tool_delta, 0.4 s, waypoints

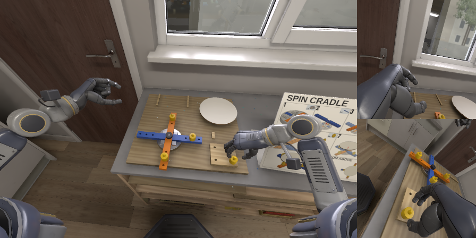R 231 514 248, 0 100 0, -96 0 26, 39, tips 15 20 124, 24 74 125, 6 74 125, -10 40 66, -22 39 60. L -217 325 393, 77 53 36, 18 36 -92, 27, tips 15 -18 124, 15 -76 126, 6 -44 74, -10 -40 66, -22 -40 59. Base. Head 0 50. Camera 604, 0 76 65, 100 0 0

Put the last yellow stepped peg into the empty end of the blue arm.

R499501539500500500501t500499500r500500500l500500500 L500501500500500500499t500500500i500499500m500500500r500500500l500500500 B500500500
